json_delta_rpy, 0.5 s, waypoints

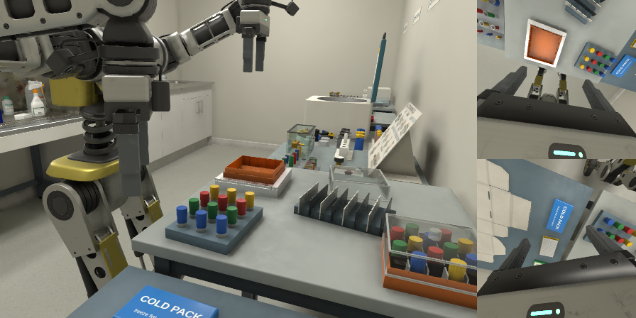R 363 -436 199, 0 0 -100, -45 89 0, 110. L 403 27 326, 0 0 -100, 0 -100 0, 110. Base. Camera 601 -797 337, -26 92 -28, 96 28 3

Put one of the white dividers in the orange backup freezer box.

{"right": {"position": {"x": 0.7, "y": 0.8, "z": -0.2}}, "left": {"position": {"x": 0.0, "y": 1.0, "z": -0.2}}, "base": {"forward": 0.0, "left": 0.0, "turn_left": 15.7}}
